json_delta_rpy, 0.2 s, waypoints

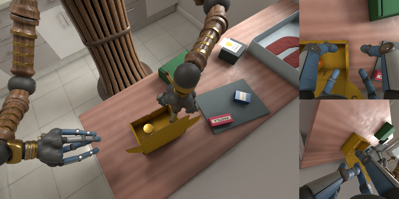R 718 -276 956, 9 74 -67, 8 66 74, 0, tips 0 29 159, 32 5 190, -1 36 190, -32 4 189. L 714 125 895, -9 -1 -100, -72 69 6, 95, tips 0 57 179, 57 0 179, 0 -57 179, -57 0 179. Base. Camera 960 -72 1575, -45 14 -89, 43 90 -8

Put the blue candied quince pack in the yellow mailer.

{"right": {"position": {"x": 0.3, "y": -0.2, "z": -0.3}, "rotation": {"roll": -0.1, "pitch": 0.0, "yaw": 0.0}, "thumb": {"thumb_x": 0.0, "thumb_y": 0.9, "thumb_z": -0.9}, "index": {"index_x": 0.1, "index_y": -0.1, "index_z": 0.0}, "middle": {"middle_x": 0.0, "middle_y": -2.3, "middle_z": -0.5}, "ring": {"ring_x": -0.7, "ring_y": -0.3, "ring_z": -0.1}}, "left": {"position": {"x": 9.3, "y": 42.4, "z": -0.8}, "rotation": {"roll": 0.4, "pitch": 0.0, "yaw": 0.1}, "grip": 0.49, "thumb": {"thumb_x": 0.0, "thumb_y": 0.1, "thumb_z": 0.0}, "index": {"index_x": 0.1, "index_y": 0.0, "index_z": -0.1}, "middle": {"middle_x": 0.0, "middle_y": 0.4, "middle_z": -0.1}, "ring": {"ring_x": -0.4, "ring_y": 0.0, "ring_z": -0.1}}}
